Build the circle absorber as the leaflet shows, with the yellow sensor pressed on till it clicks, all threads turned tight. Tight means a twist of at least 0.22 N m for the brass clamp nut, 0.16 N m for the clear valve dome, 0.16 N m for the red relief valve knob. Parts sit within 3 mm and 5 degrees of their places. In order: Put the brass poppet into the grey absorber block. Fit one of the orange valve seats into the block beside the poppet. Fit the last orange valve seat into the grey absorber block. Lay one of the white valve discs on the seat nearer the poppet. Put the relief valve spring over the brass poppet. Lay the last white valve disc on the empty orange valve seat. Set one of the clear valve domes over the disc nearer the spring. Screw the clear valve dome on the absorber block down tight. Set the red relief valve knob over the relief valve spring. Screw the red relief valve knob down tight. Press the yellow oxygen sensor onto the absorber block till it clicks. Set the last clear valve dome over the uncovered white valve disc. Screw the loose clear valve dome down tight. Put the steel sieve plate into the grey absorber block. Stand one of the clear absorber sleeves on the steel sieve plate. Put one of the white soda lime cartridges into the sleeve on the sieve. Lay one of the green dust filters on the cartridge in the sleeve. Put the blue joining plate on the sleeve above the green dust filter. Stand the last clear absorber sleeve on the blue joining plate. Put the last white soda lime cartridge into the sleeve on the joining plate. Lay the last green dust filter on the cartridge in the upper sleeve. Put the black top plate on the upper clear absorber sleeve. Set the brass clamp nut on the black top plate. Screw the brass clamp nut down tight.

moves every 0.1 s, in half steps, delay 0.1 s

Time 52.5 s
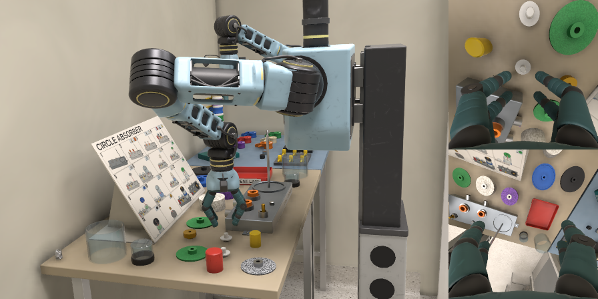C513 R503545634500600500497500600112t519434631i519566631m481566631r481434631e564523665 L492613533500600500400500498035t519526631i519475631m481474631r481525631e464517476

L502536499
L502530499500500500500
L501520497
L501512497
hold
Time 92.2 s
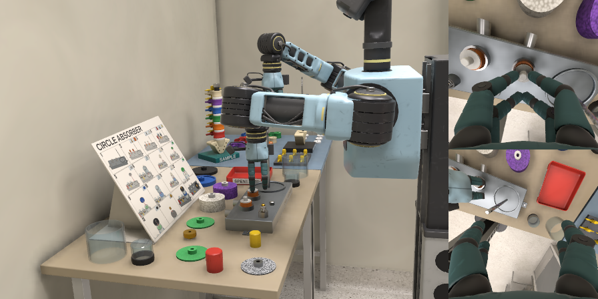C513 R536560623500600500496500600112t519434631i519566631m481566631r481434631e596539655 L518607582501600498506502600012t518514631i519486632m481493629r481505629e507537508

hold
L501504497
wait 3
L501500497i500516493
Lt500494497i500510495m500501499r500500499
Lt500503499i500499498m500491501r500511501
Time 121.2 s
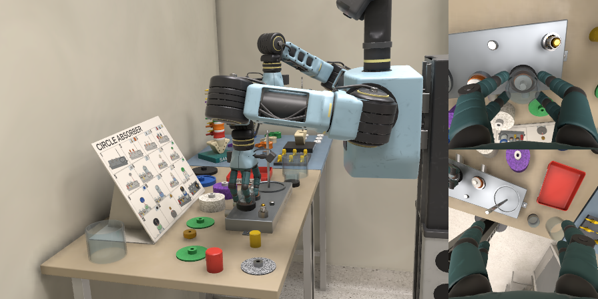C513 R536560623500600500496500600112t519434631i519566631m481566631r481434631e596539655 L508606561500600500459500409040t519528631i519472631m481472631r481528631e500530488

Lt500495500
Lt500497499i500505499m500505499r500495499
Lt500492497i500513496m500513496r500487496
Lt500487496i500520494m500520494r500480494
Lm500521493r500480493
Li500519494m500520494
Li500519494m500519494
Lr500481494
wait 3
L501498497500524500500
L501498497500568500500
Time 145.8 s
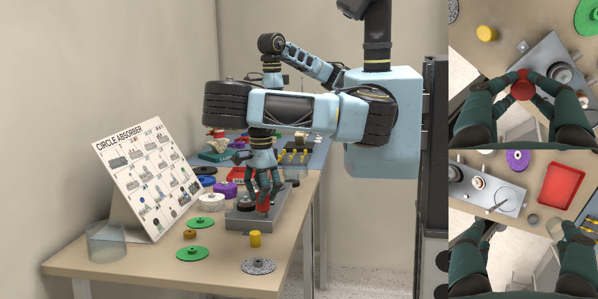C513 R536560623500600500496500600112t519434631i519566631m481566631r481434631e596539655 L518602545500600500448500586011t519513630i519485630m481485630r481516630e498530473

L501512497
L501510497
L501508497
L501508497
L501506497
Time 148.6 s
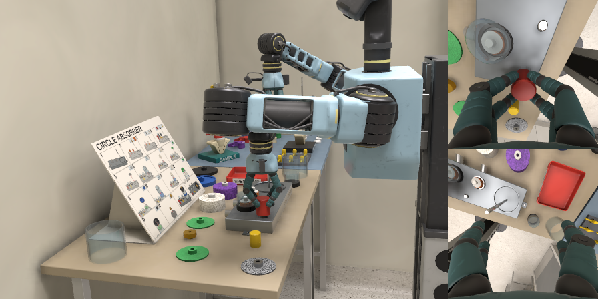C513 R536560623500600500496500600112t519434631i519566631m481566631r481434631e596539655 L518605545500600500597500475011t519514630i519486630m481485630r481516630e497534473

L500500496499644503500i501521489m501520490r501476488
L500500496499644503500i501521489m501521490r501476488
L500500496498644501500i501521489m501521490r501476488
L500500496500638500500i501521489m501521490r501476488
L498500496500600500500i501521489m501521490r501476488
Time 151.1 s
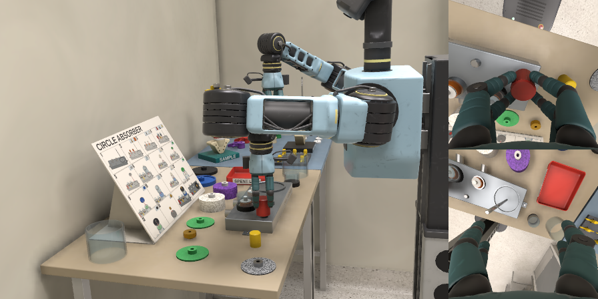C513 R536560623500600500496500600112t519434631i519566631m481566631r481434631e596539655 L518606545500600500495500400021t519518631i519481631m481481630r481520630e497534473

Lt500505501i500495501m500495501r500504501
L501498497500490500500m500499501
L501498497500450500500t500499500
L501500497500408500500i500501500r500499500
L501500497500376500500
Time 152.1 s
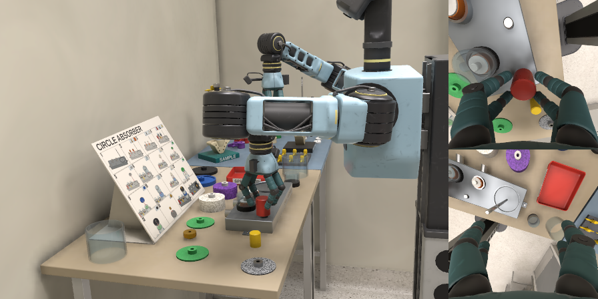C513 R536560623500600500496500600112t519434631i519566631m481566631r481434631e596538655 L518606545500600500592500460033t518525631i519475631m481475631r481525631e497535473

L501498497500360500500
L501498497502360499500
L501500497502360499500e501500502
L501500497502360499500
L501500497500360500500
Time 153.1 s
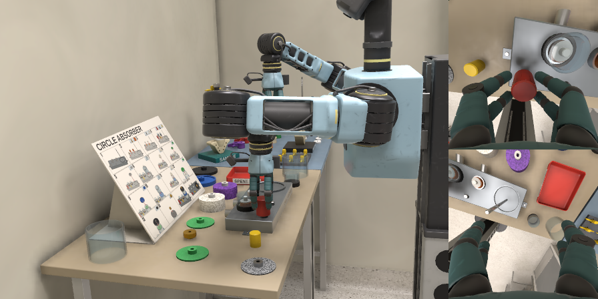C513 R536560623500600500496500600112t519434631i519566631m481566631r481434631e596539655 L518606545500600501496499600033t518525631i519475631m481475631r481525631e497535472

L502498499499360498500e500498504
L502498499499360498500
L501500497502360499500
L501500497502360499500
L501500497502360499500e501498502
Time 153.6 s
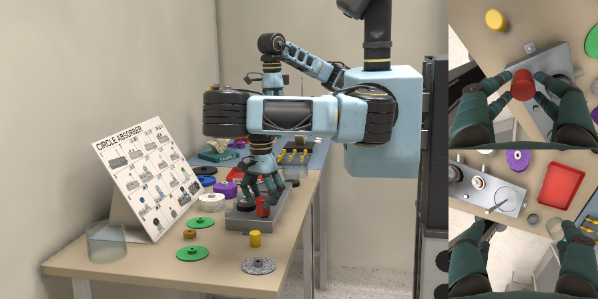C513 R536560623500600500496500600112t519434631i519566631m481566631r481434631e596539655 L518606545500600501413499550033t518525631i519475631m481475631r481525631e497535473

L501498497499358498500
L501498497499358498500
L501498497500360500500
L501500497500360500500
L501500497502370499500
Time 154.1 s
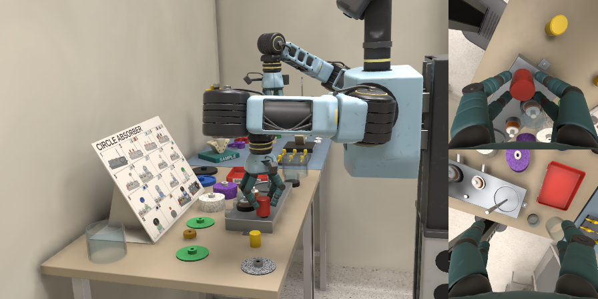C513 R536560623500600500496500600112t519434631i519566631m481566631r481434631e596539655 L518605545500600500407500462033t518525631i519475631m481475631r481525631e497534473

L501500497502408499500e501498502
hold
hold
L504498498500496500500t500494500i500508500m500507500r500493500
Lt500489500i500512500m500512500r500488500
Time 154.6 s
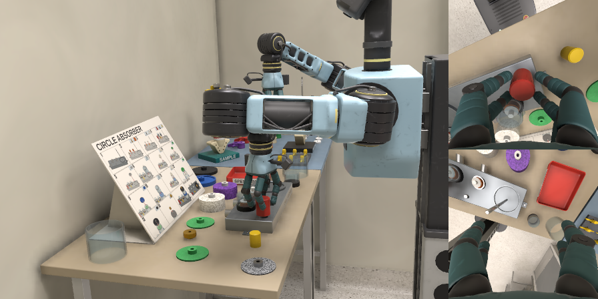C513 R536560623500600500496500600112t519434631i519566631m481566631r481434631e597538655 L518606545500600500437500422033t518525631i519475631m481475631r481525631e497534473

L501500497t500493500i500506500m500506500r500494500
L501500497t500496499i500508498m500508498r500493498
Lt500493496i500515493m500515493r500486494
Lt500487494i500524488m500523489r500478490
hold
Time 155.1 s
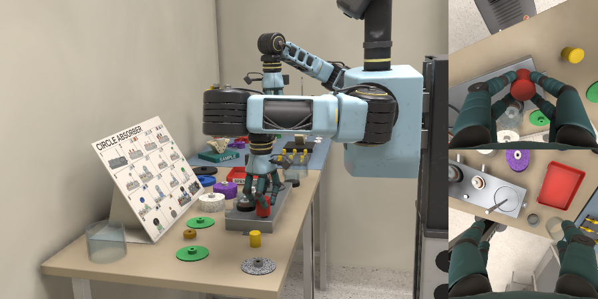C513 R536560623500600500496500600112t519434631i519566631m481566631r481434631e596538655 L518606545500600500437500422017t519516630i519483631m481484630r481516630e497534473

Lt500487495i500523489m500521490r500479490
Li500522490m500521491
hold
Lt499489496
hold
L501498497500510500500
L501498497500550500500
L501498497500592500500
L500498496500624500500
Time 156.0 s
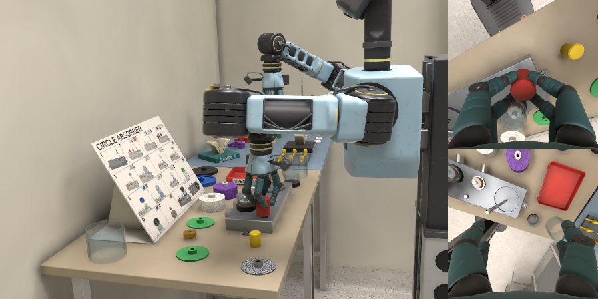C513 R536560623500600500496500600112t519434631i519566631m481566631r481434631e596538655 L518606545500600500421500438013t519514629i519485630m481485630r481515630e497534473

L500498496501638502500
L500498496501642502500
L501498497499642503500
L500498496499642503500e501494502
L500498496499642503500
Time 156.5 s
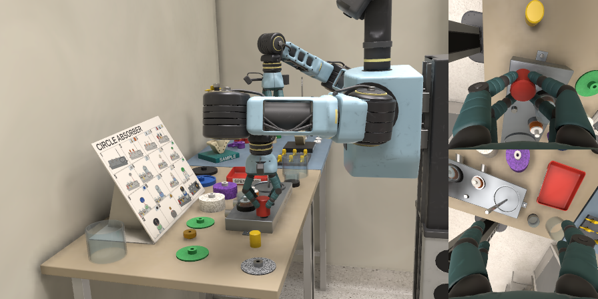C513 R536560623500600500496500600112t519434631i519566631m481566631r481434631e596539655 L518606545500600500405500532013t519514629i519485630m481485630r481515630e497535473

L500498496501644502500
L500498496498644501500
L500498496498642501500
L500498496499642503500e500498504
L500498496501642502500
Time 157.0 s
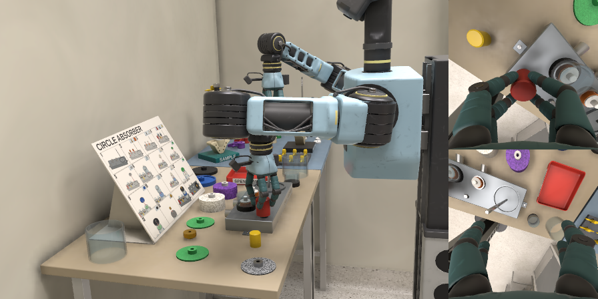C513 R536560623500600500496500600112t519434631i519566631m481566631r481434631e596539655 L518606545500600500469500595013t519514629i519485630m481486630r481515630e497535473

L500498496501642502500
L499498498500642500500
L499498498500644500500
L501498497500644500500
L501498497501644502500e501496502
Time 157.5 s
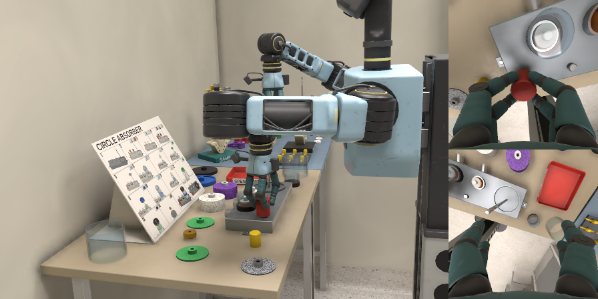C513 R536560623500600500496500600112t519434631i519566631m481566631r481434631e597538655 L518606545500600500565500576013t519515630i519485630m481486630r481515630e497535473

L501498497501642502500
L501498497501642502500
L501498497501642502500
L501498497501642502500
L501498497500642500500
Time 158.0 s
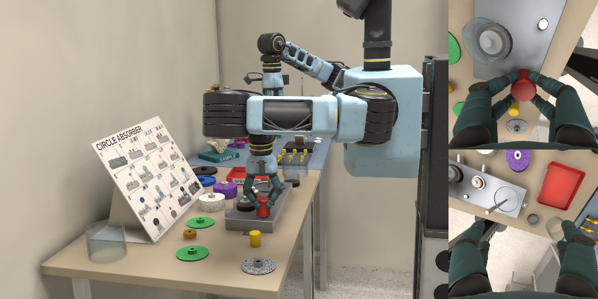C513 R536560623500600500496500600112t519434631i519566631m481566631r481434631e596538655 L518606545500600500597500475013t519515630i519485630m481486630r481515630e497535473

L500498496500642500500
L500498496500644500500e501496502
L500498496501644502500
L500498496501644502500
L500498496501632502500
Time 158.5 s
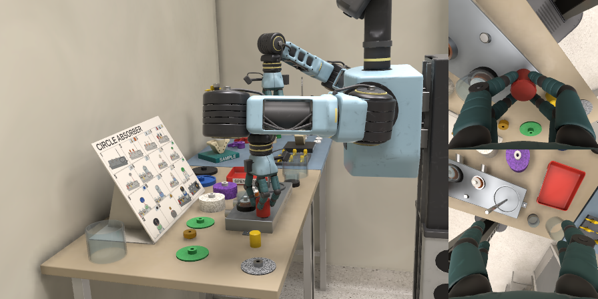C513 R536560623500600500496500600112t519434631i519566631m481566631r481434631e597538655 L518606545500600500538500408013t519515630i519485630m481486630r481515630e497535473

L500498496500592500500
hold
L500498496500518500500
hold
hold
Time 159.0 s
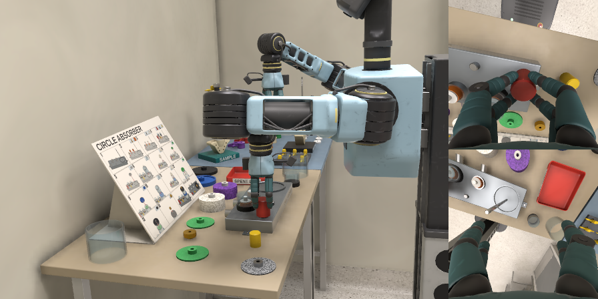C513 R536560623500600500496500600112t519434631i519566631m481566631r481434631e597538655 L518607545500600501488501401013t519515629i519485630m481486630r481515630e497535473

L501500497
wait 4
Li501522490m501520490r501479490
hold
hold
hold
Lt499493497i501514494m501513494r501486494
Lt500498500i500503499m500503499r500497499
Lt500502500i500498500m500498500r500502500
Lt500504500i500497500m500497500r500503500
Lt500506500i500494500m500493500r500506500
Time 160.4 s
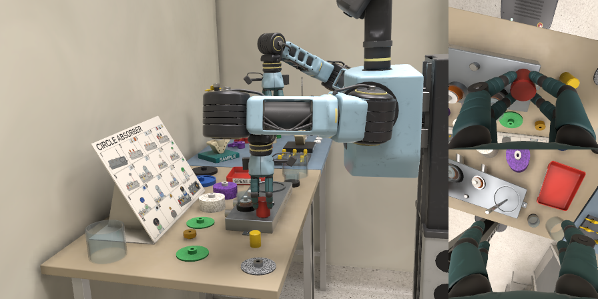C513 R536560623500600500496500600112t519434631i519566631m481566631r481434631e597538655 L518606545500600501488501401018t519516630i519482631m481483630r481517630e497535473

Lt499508501i500493500m500492500r500508501
Lt499509501i500493500m500491501r500508501
Lt499504501i500496500m500495501r500504501
L502498499500486500500i500499500m500499500
L501498497500446500500
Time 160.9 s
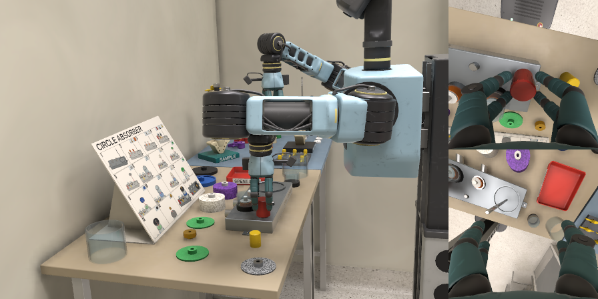C513 R536560623500600500496500600112t519434631i519566631m481566631r481434631e597538655 L518607545500600501489501401034t518525631i519475631m481475631r481525631e497535473

L501496497500404500500m500501500
L500498496500376500500
L501498497500364500500
L501500497500360500500
L501498497502358499500e501500502
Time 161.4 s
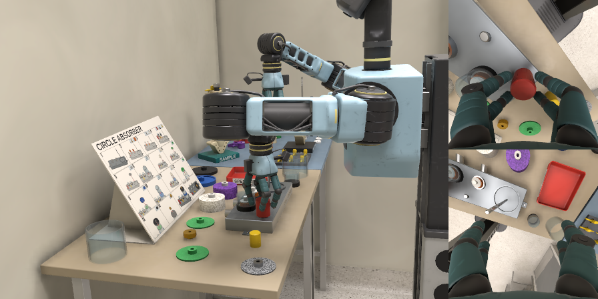C513 R536560623500600500496500600112t519434631i519566631m481566631r481434631e597538655 L518606545500600500565500424033t518525631i519475631m481476631r481525631e497536473

L501498497502360499500
L501498497502360499500
L503500497502360499500
L503500497500360500500
L501500497500360500500e500496500
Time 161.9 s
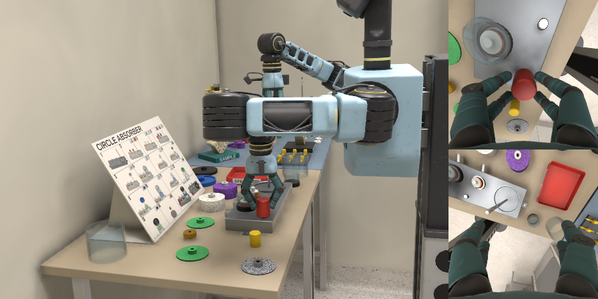C513 R536560623500600500496500600112t519434631i519566631m481566631r481434631e597538655 L518606545500600500599500514033t518525631i519475631m481476631r481525631e497536472

L501500497500360500500
L502498499502358499500
L502498499502358499500
L501498497502358499500
L501500497500360500500
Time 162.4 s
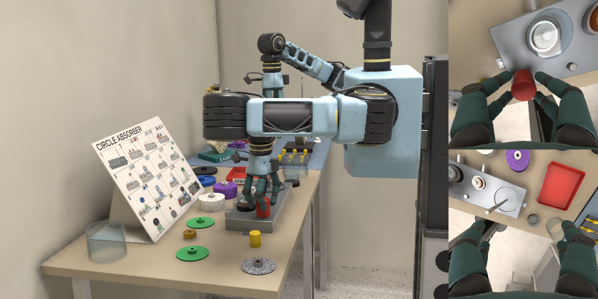C513 R536560623500600500496500600112t519434631i519566631m481566631r481434631e596539655 L518606545500600501549500587033t518525631i519475631m481476631r481525631e497536473

L501500497500360500500
L501500497500360500500
L501500497502360499500e500500500
L503500497502360499500
L503500497501360497500
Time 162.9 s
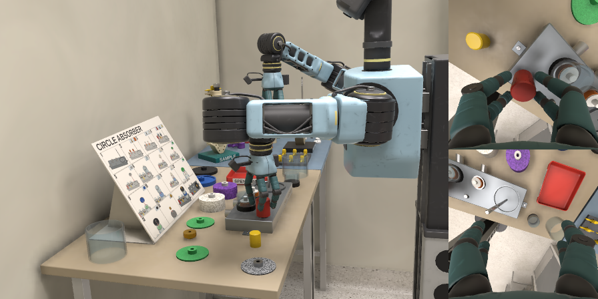C513 R536560623500600500496500600112t519434631i519566631m481566631r481434631e597538655 L518606545499600501444499583033t518525631i519475631m481476631r481525631e497537472

L501500497501358497500
L502498499499358498500
L502498499500360500500e500500504
L502498499500360500500
L501500497502360499500
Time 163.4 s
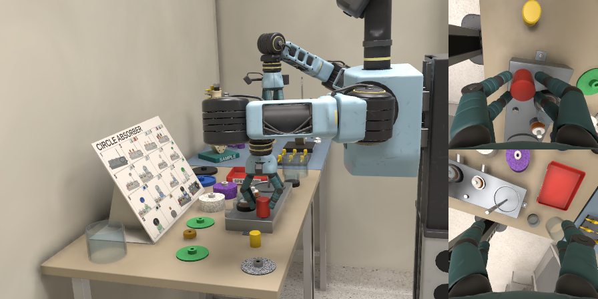C513 R536560623500600500496500600112t519434631i519566631m481566631r481434631e597538655 L518606545500600500400500507033t518525631i519475631m481476631r481525631e497538472

L501500497502360499500
L501500497502372499500
L501498497500412500500e501500502
hold
hold
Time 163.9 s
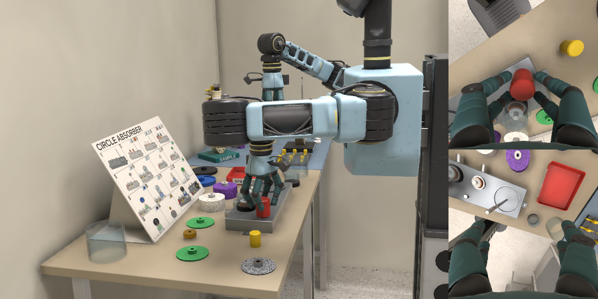C513 R536560623500600500496500600112t519434631i519566631m481566631r481434631e597538655 L518606545499600500430500429033t518525631i519475631m481476631r481525631e497538472

Lt500492500i500508500m500508500r500492500
L501500497t500488500i500511500m500511500r500488500
Lt500496500i500503500m500503500r500496500
Lt500496498i500508497m500508497r500492497
Lt500492496i500516494m500516493r500486494
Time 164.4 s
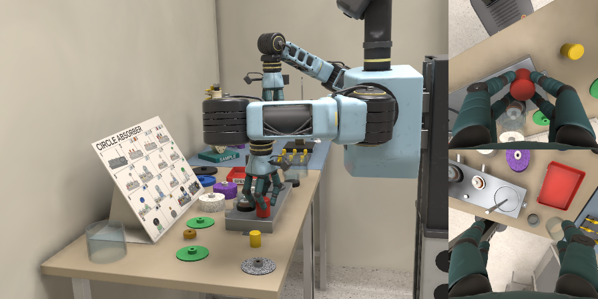C513 R536560623500600500496500600112t519434631i519566631m481566631r481434631e596538655 L518606545499600500432500427021t518518631i519481631m481481631r481517631e497538472

Lt500486494i500523490m500524489r500478489
Lt500489496i500519493m500519492r500483493
Lt500488495i500520491m500520491r500482492
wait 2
Lm500520491
hold
L501498497500512500500
L501498497500554500500
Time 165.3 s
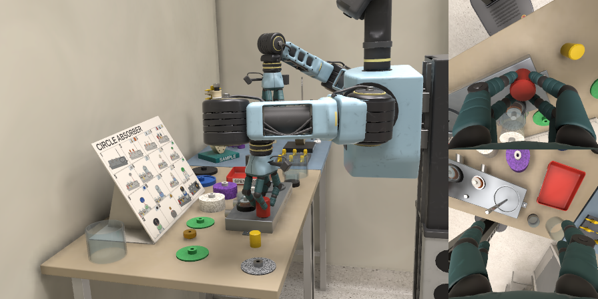C513 R536560623500600500496500600112t519434631i519566631m481566631r481434631e596538655 L518606545500600500431500428015t519515629i519484630m481485630r481514629e497538472

L501498497500596500500
L501498497500626500500
L500498496501636502500e501492502
L500498496501640502500
L500498496501640502500
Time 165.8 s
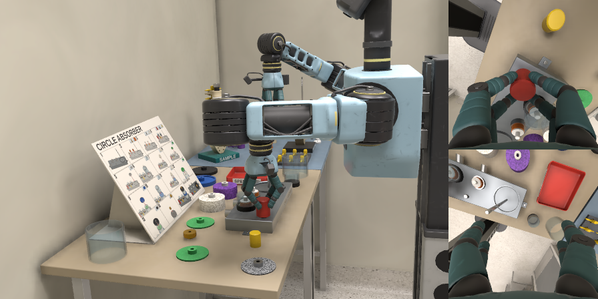C513 R536560623500600500496500600112t519434631i519566631m481566631r481434631e597538655 L518607545500600501400500501015t519515629i519484630m481485630r481514629e497537472

L500498496499640503500
L500498496499640503500
L500498496499642503500
L500498496501642502500
L500498496501642502500
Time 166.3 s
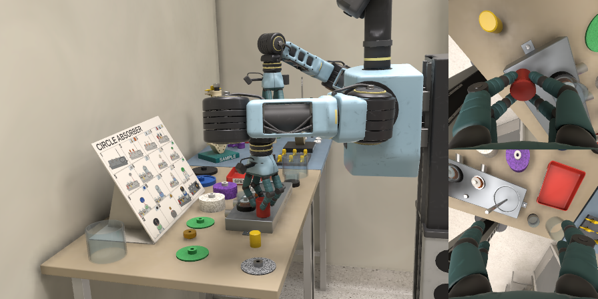C513 R536560623500600500496500600112t519434631i519566631m481566631r481434631e597538655 L518607545500600500447500585015t519515629i519484630m481485630r481514629e497537473

L500498496501640502500
L498498496499640503500e500488500
L498498496499640503500
L498498496499640503500
L498498496500640500500
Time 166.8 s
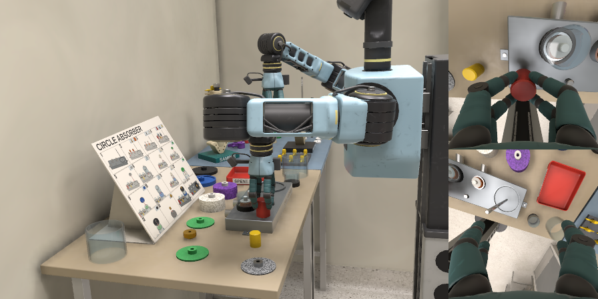C513 R536560623500600500496500600112t519434631i519566631m481566631r481434631e596539655 L518607545500600500544500590015t519516629i519485630m481485630r481514630e497536473

L498498496500642500500
L498498496501642502500
L499498498501642502500
L499498498501640502500e500490500
L499498498501640502500
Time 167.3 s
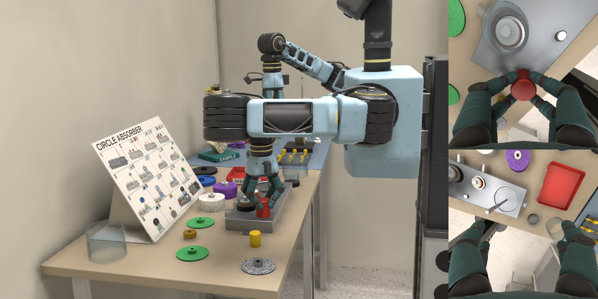C513 R536560623500600500496500600112t519434631i519566631m481566631r481434631e596539655 L518607545500600500598500521015t519516629i519485630m481486630r481514630e497536473

L501498497501640502500
L501498497501642502500
L501498497498642501500
L501498497498642501500
L501498497500640500500
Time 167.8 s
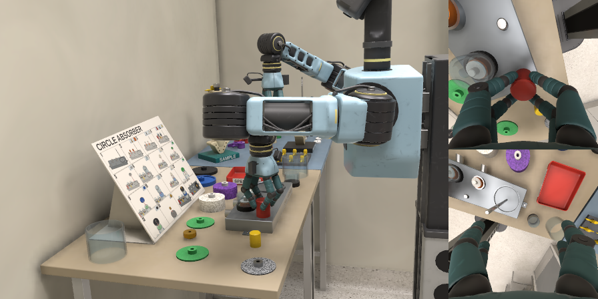C513 R536560623500600500496500600112t519434631i519566631m481566631r481434631e596538655 L518607545500600500569500428015t519516629i519485630m481486630r481514630e497535473

L501498497500640500500
L501498497500626500500e500492500
L501498497501588502500i501520491m501518492r501483492
hold
Lt499489496i501519491m501517492r501484492
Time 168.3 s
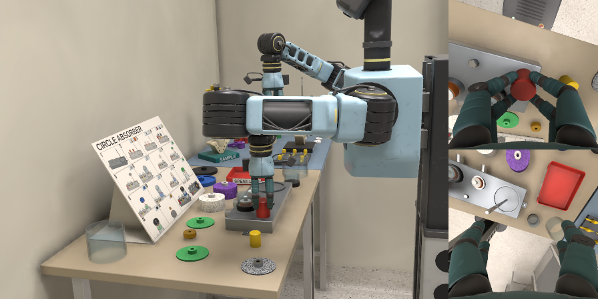C513 R536560623500600500496500600112t519434631i519566631m481566631r481434631e597538655 L518607545500600500490500401015t519516629i519485630m481486630r481514630e497535473

L501498497500504500500t499493498i501513495m501511496r501490496
Li501514494m501512495r501489496
Lt499491497i501516493m501515494r501486495
Lt499493498i501512495m501511496r501490496
Lt500497499i501505498m501505498r501495498
Lt500501500i500499500m500499500r500501500
Lt500503500i500498500m500497500r500503500
Lt500505500i500496500m500496500r500504500
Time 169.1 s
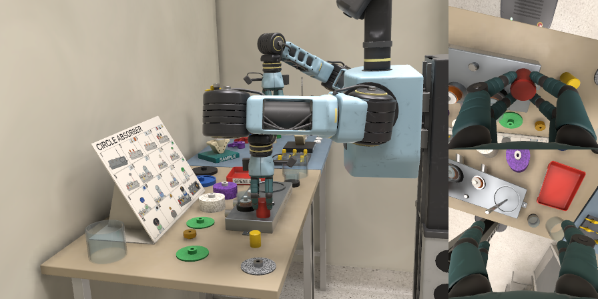C513 R536560623500600500496500600112t519434631i519566631m481566631r481434631e597538655 L518607545500600500488500401019t519518630i519482630m481483630r481516630e497535473

Li500496500m500496500r500504500
hold
hold
L501500497500498500500i500498500m500498500r500503500
L501500497500466500500t500501500i500498500m500497500r500503500
L503500497500422500500t500502501i500498501r500504501
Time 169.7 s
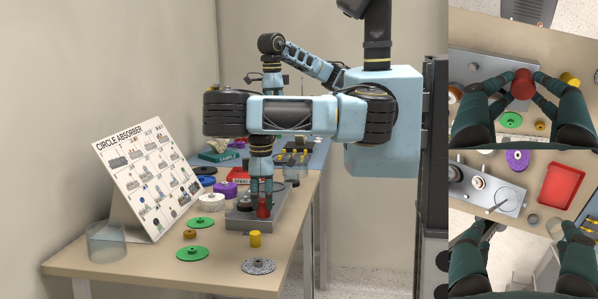C513 R536560623500600500496500600112t519434631i519566631m481566631r481434631e597538655 L518607545500600500489500401027t519522630i519478630m481479630r481521630e497535473

L503498497502384499500i500498501m500497501
L503498497502364499500t500502501
L501498497502358499500
L501500497500356500500r500501500
L501500497500354500500
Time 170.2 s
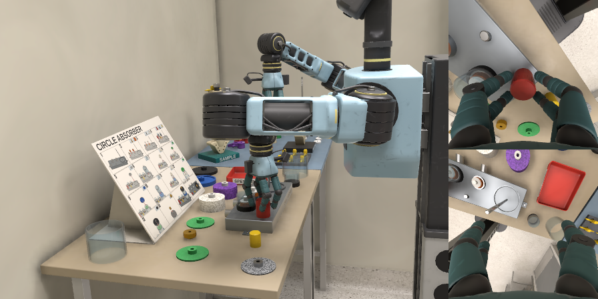C513 R536560623500600500496500600112t519434631i519566631m481566631r481434631e597538655 L518607545500600500567501425032t519524631i519476631m481475631r481524631e497536473

L501500497502354499500e500498500
L501498497502354499500
L501498497502356499500
L501500497502356499500
L502500499502356499500
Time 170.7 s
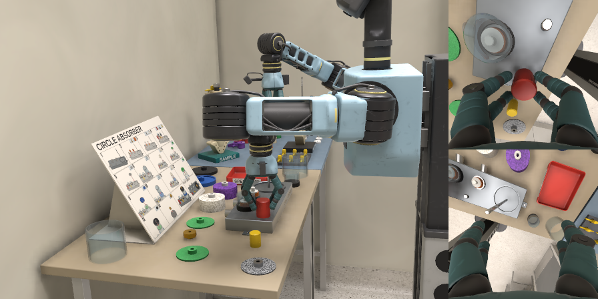C513 R536560623500600500496500600112t519434631i519566631m481566631r481434631e597538655 L518607545500600500598500520032t519524631i519476631m481475631r481524631e497536473

L502500499502354499500
L501500497500354500500e500498500
L501498497499354498500
L503498497499356498500
L502498499502356499500
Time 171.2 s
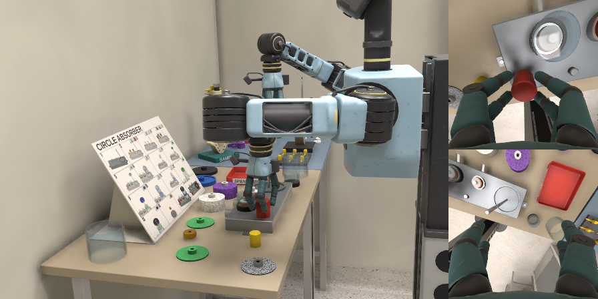C513 R536560623500600500496500600112t519434631i519566631m481566631r481434631e596539655 L518607545500600500542500591032t519524631i519476631m481475631r481524631e497536473

L501500497502356499500
L501500497500354500500
L501498497500354500500
L501498497500354500500
L502500499502356499500
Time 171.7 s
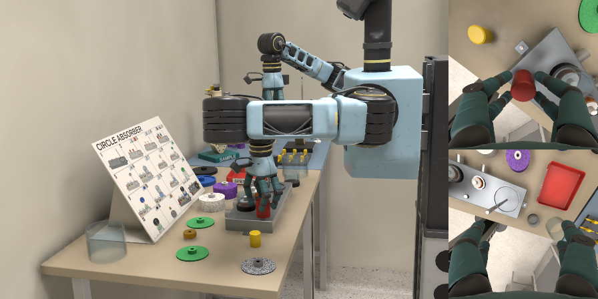C513 R536560623500600500496500600112t519434631i519566631m481566631r481434631e596539655 L518607545500600500434499575032t519524631i519476631m481475631r481524631e497538472

L503500497502356499500e500502500
L501500497501356497500
L501500497501354497500
L501500497501354497500
L501500497500354500500
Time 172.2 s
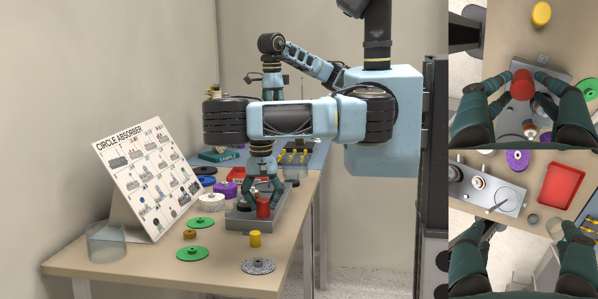C513 R536560623500600500496500600112t519434631i519566631m481566631r481434631e597538655 L518607545500600501402500482032t519524631i519476631m481475631r481524631e497539472

L501498497500356500500e500502500
L502498499500388500500
L502498499500434500500
hold
Lt500498500i500503500m500503500r500498500
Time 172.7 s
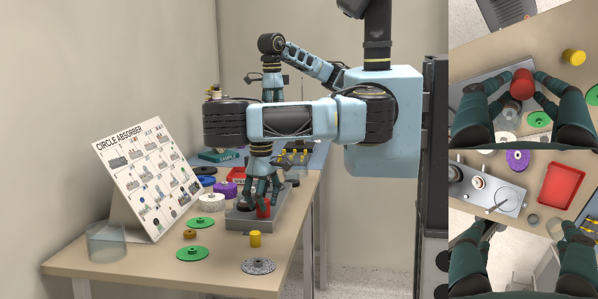C513 R536560623500600500496500600112t519434631i519566631m481566631r481434631e597538655 L518607545499600500443500418032t519524631i519476631m481475631r481524631e497539472

Lt500491500i500509500m500509500r500491500
Lt500495499i500508498m500508498r500492498
Lt500495500i500505500m500506500r500495500
Lt500495500i500500499m500505500r500496500
Lt500501500i500499500m500499500
